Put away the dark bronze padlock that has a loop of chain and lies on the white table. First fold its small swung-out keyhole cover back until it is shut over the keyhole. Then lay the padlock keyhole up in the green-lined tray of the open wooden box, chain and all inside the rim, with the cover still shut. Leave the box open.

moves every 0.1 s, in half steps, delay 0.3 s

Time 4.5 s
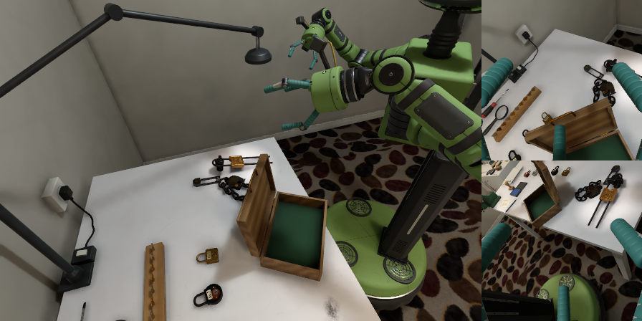C542 R550599508457538418411498546102e625626552 L513574386416539537538494592102e607585322

hold
R500496500 L500496500
R500486500e500486500 L500486500e500486500
R500472500e500472500 L500472500e500472500
R500456500e500458500 L500458500e500458500
R500444500e498448501 L500446500e497450499
R500440500e497444502 L500440500e496446501
R500446500e498448501 L500446500e497450499
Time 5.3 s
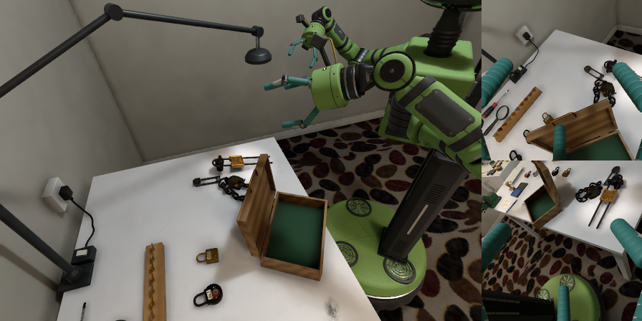C542 R550596508457538418411498546102e625621553 L513571386416539537538494592102e606581322

R500452500e500452500 L500450500e500452500
R500452500e500452500 L500452500e500452500
R500454500e502454499 L500454500e500452500
R500450500e500450500 L500450500e500450500
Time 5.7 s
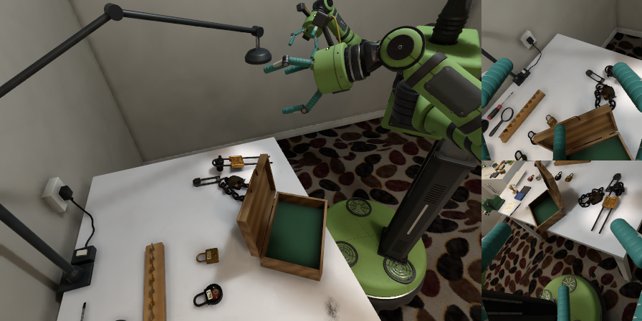C542 R550586508457538418411498546102e625612553 L513561386416539537538494592102e606571322

R500450500e500450500 L500450500e500450500
R500450500e500450500 L500450500e500450500
R500450500e500450500 L500450500e500450500
R500452500e502452499 L500452500e500450500
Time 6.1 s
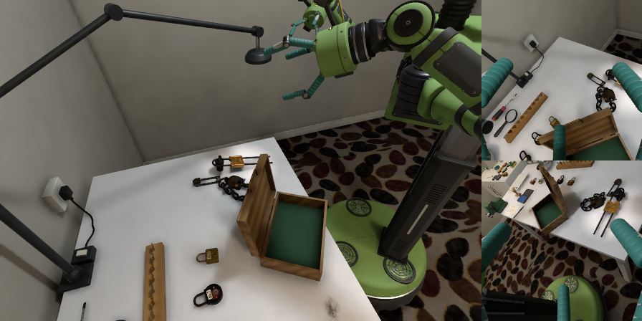C542 R550577508457538418411498546102e625603553 L513553386416539537538494592102e606563322

R500450500e500450500 L500448500e500448500
R500452500e500452500 L500452500e500450500
R500460500e504456499 L500460500e504454499
R500474500e506468498 L500474500e507466500
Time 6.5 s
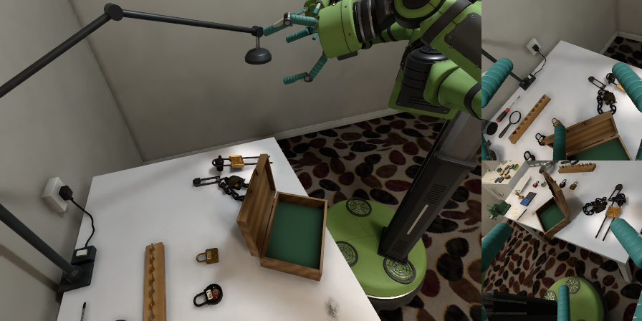C542 R550568508457538418411498546102e625594553 L513544386416539537538494592102e606554322

hold
hold
hold
L485508488510504501500
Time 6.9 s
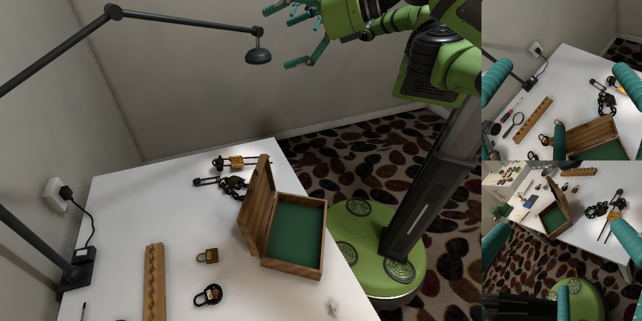C542 R550562508457538418411498546102e625588552 L513537386416539537538494592102e607547322

L472520476520508501500
L456534460533510502500
L445544455538512503500
L438564465540514502500
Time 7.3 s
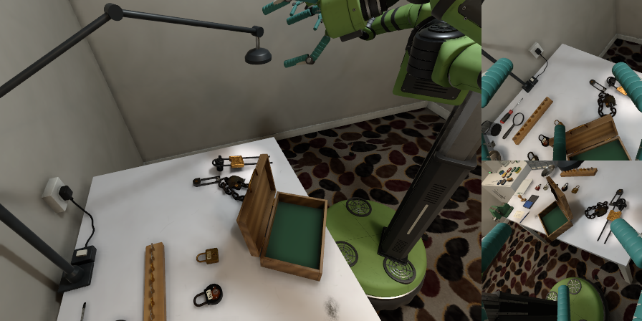C542 R550562508457538418411498546102e625588552 L512538385416538539539491592102e607550322

L436582480539514500500
L440594497531504496500
L448594509520492491500
L459586511509480482500e483454497
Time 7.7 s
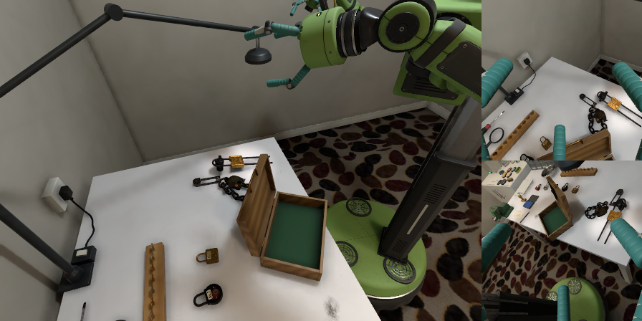C542 R550562508457538418411498546102e625588552 L502546378420526553546471584102e606562322

L470578516503476476500e478438496
L472576519501472473500e460452498
L471578522500470471500e446490498
L467584522500466468500
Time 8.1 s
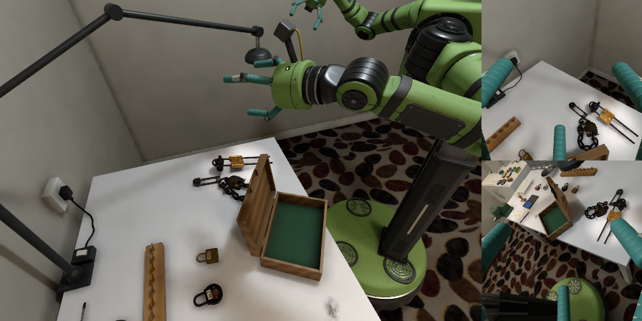C542 R550562508457538418411498546102e625588552 L493562379418525552540458582102e602558321

L462588523502464470500
L462592526502464470500
L464600532500464471500
L463604535499464469500
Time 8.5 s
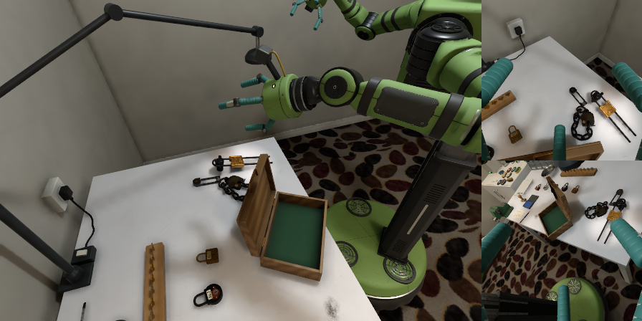C542 R550562508457538418411498546102e625588553 L488577383416540537516453587102e591559322

L462610537499464469500
L461612538500464468500
L462614540500464468500
L462612540500464468500
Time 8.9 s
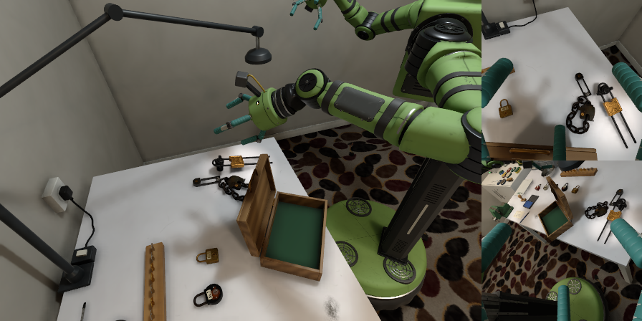C542 R550562508457538418411498546102e625588553 L481595389419555520489452587102e571560327

L465612541500466468500
L465612541500466468500e396502592
L466612540500466468500
L465608538499466469500
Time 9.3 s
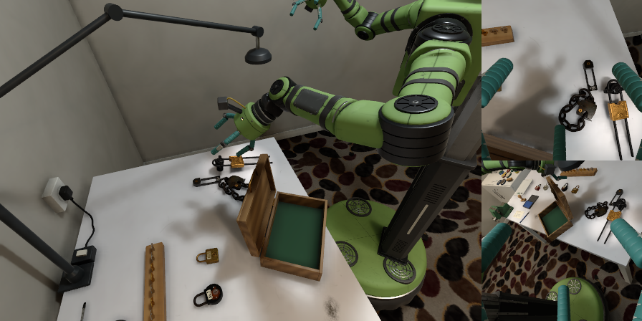C542 R550562508457538418411498546102e625588553 L474615396429570503461457582102e550560339

L467606537499466469500
L470602535501468473500
L471596529501474480500
L474592522501480487500
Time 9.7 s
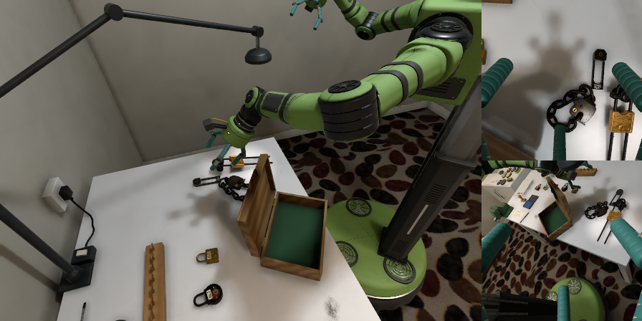C542 R550562508457538418411498546102e625588552 L468635403444582489438467571102e534562358

L473592518500484493500
L477582513501486494500
L481568511501490497500
L486544505502494499500
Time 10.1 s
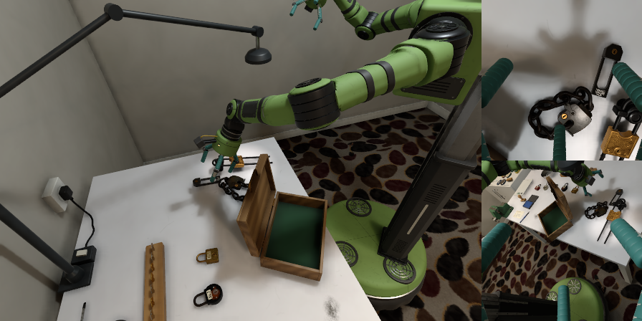C542 R550562508457538418411498546102e625588552 L462652408458589481423476560102e528570374

L494524502
hold
hold
hold
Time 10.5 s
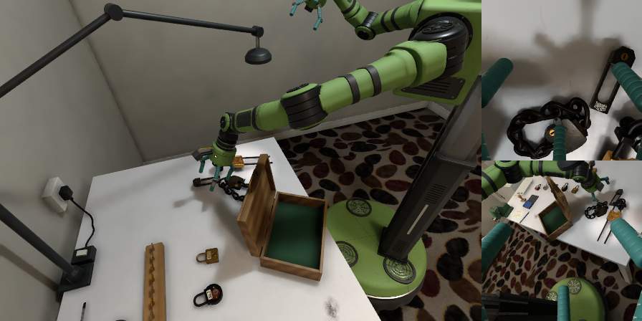C542 R550562508457538418411498546102e625588552 L459664410461590479419478555102e527577382

L498502501
L495516503
L493530507497500499500
L494536506
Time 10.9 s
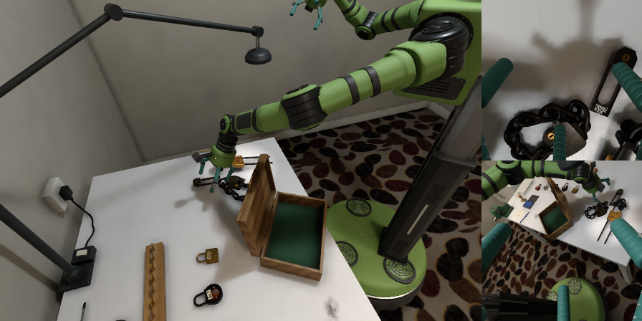C542 R550562508457538418411498546102e625588552 L459664410461590479419477555102e527577382

L498530504
L498520501
L500510500
L506504494
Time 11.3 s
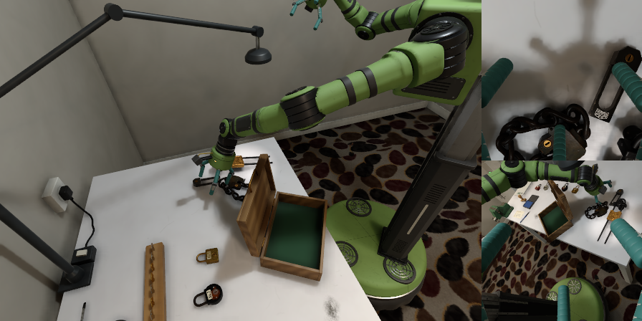C542 R550562508457538418411498546102e625588552 L458670410461589478419478555102e528581387

L512502489e499488484
L519500485
L522500485
L524500489
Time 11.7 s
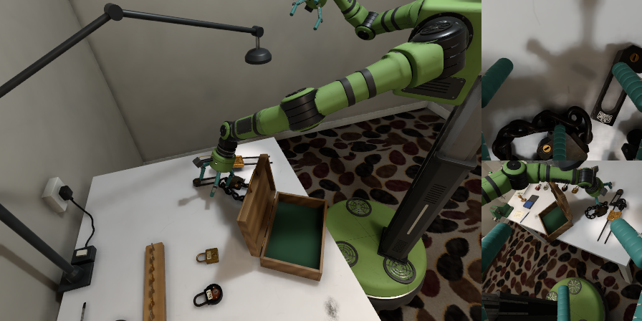C542 R550562508457538418411498546102e625588552 L459671410461589478419478555102e528581387

L522500493
L517500496
L510500501
L507500503
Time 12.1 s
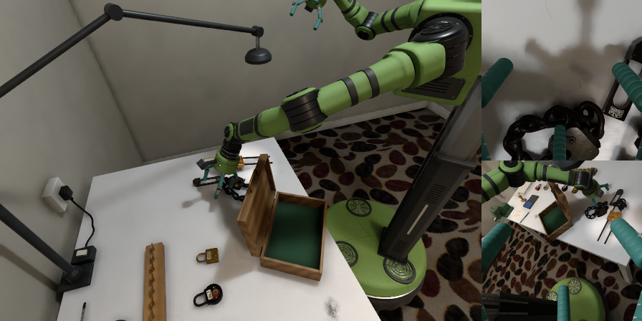C542 R550562508457538418411498546102e625588552 L463671408461589478419478555102e528579382

L507500503
L507500503
L506500501
L506500501
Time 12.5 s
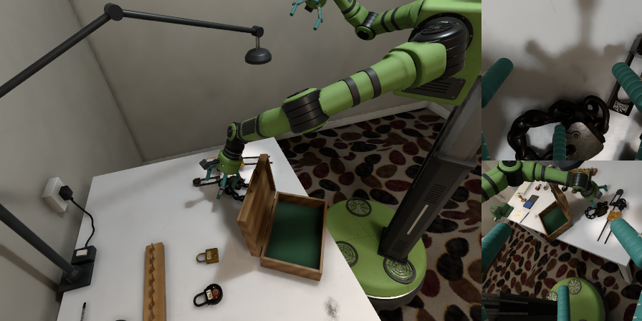C542 R550562508457538418411498546102e625588552 L465671408461589478419478555102e528579381

hold
L503500501
L503498501
L502492499
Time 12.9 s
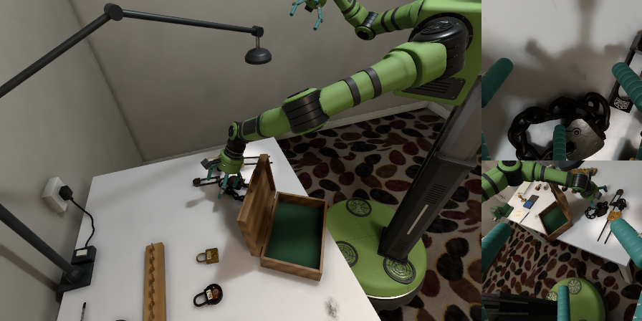C542 R550562508457538418411498546102e625588552 L466671408461589478419478555102e528579381

L501484497502500499500
L504478502506498491500
L513476515511498481496
L527490537517498472500
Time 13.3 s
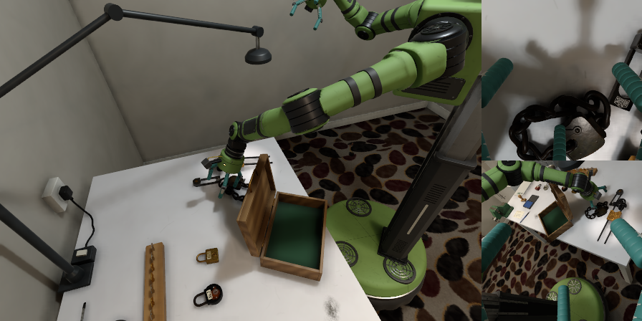C542 R550562508457538418411498546102e625588552 L466670408461589478419478555102e528578380

L542510556521498464494
L555526567524498460500
L557530570522498461500
L549524561520500465500
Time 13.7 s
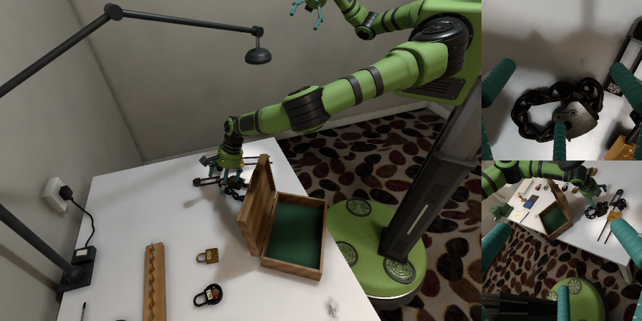C542 R550562508457538418411498546102e625588552 L470668413475596486416486552096e528577380

L538520549515500473500
L522510529510500483500
L512506514
hold
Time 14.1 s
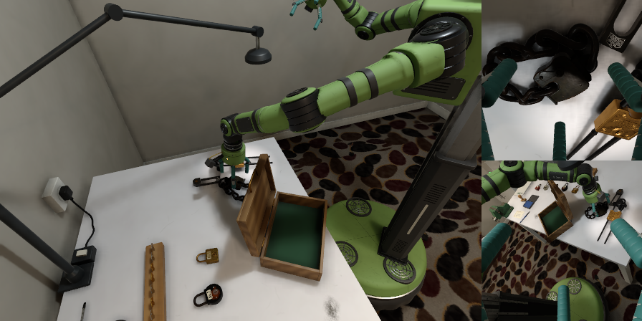C542 R550562508457538418411498546102e625588552 L479672424497600498414498551096e528581386

hold
hold
L499516498
L499532498500498500500
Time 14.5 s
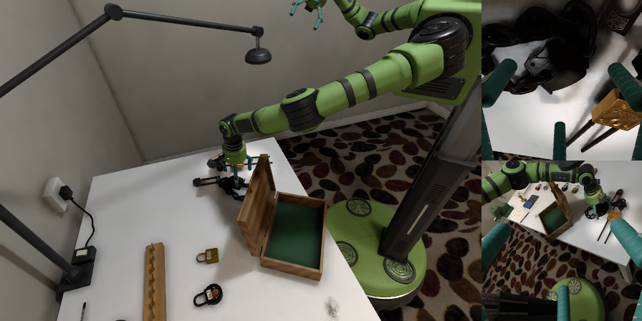C542 R550562508457538418411498546102e625588552 L480673426500600500414500551096e528582387

L500542500
L500540500
L500528500
L498516501
L492502503
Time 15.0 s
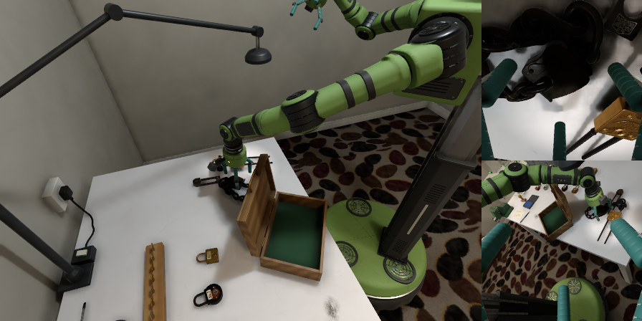C542 R550562508457538418411498546102e625588552 L480678426500600500413500550096e529586391

L487498502500500500496
L481494501
L480494499498500501489
L481494496
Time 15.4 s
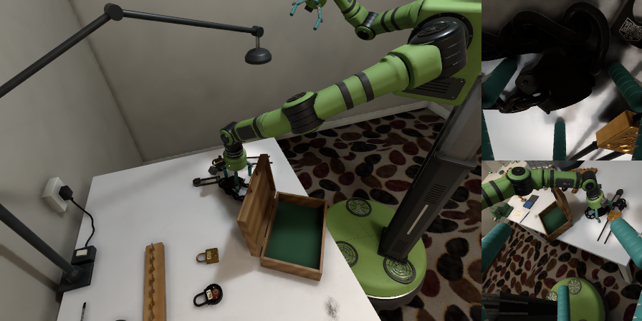C542 R550562508457538418411498546102e625588552 L480681426500600500413500550096e529587393

L483492497500500500479
L487492492
L492492491
hold
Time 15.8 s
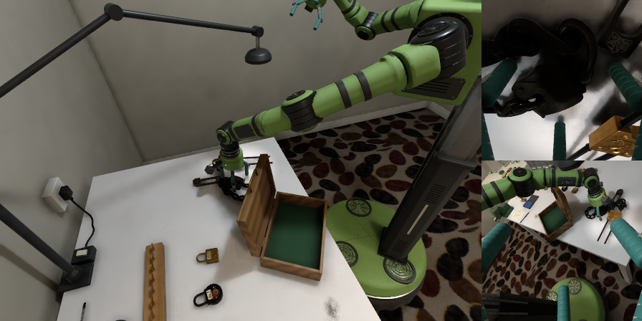C542 R550562508457538418411498546102e625588552 L476680426500600499413500550091e529588397

hold
hold
L499500498500500500477
hold
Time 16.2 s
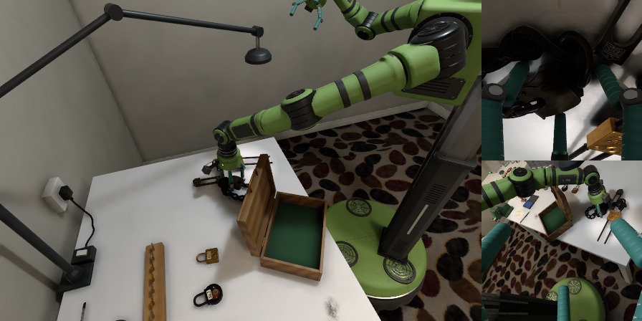C542 R550562508457538418411498546102e625588552 L475679424500600500413500550075e529587397

hold
hold
L500498500
L500490500
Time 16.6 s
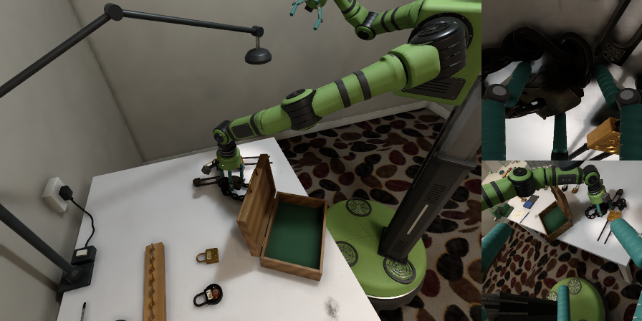C542 R550562508457538418411498546102e625588552 L475678424500600500413500550063e529587397

L500476500
L503438501
L507402500500502500500
L512392499501514502500
